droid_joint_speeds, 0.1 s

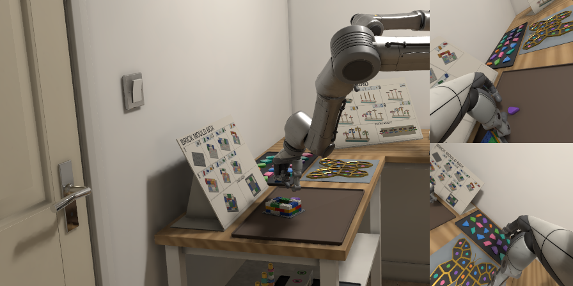R joints 35 103 -28 112 -92 58 -149, 526 -421 297, 0 0 -100, 100 0 0, 104, tips 9 -10 133, 25 112 135, 7 113 135, -11 113 131. L joints 92 35 -121 94 40 -12 69, 663 -12 47, 0 0 -100, -57 82 0, 13, tips 16 -30 122, 18 -72 124, 7 -47 80, -11 -44 71. Torso joints 721. Camera 469 1637 528, 24 -95 -19, -97 -23 -6

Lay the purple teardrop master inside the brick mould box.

[-0.01, 0.01, 0.00, 0.00, 0.01, -0.01, 0.00, 0.00, 0.000, 0.000, 0.000, 0.000, 0.000, 0.000, 0.000, 0.000, 0.000, 0.000, 0.000, 0.000, -0.21, 0.01, 0.24, 0.07, -0.14, -0.46, 0.27, 0.87, 0.000, 0.000, 0.000, 0.000, 0.000, 0.000, 0.000, 0.000, 0.000, 0.000, 0.000, 0.000, 0.000]
